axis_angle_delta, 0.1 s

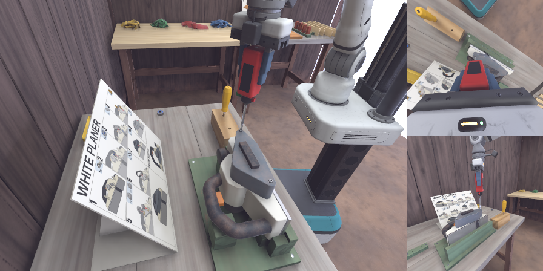R 499 366 334, 0 1 -100, -75 67 1, 42. Base. Camera 620 842 537, -3 -78 -63, -100 0 4

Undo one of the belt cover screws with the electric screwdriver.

position: 0.0 0.3 0.9; rotation: -0.90 0.41 0.14 0.5; gripper: 3.1
base: 0.0 0.0 0.0
